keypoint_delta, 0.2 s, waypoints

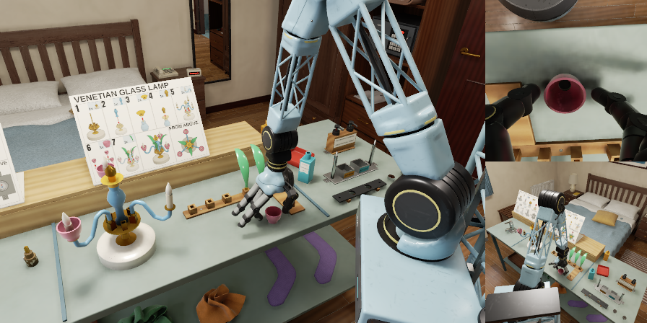R 108 761 888, -1 100 -1, -92 -2 -39, 71, tips 0 -48 176, 30 124 157, 0 46 178, -30 121 160. Base. Camera 1651, 1 54 84, 100 -1 0

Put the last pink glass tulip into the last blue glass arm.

R501499500495501498503501502t500501500i500500501m500500500r500504496 B500500500
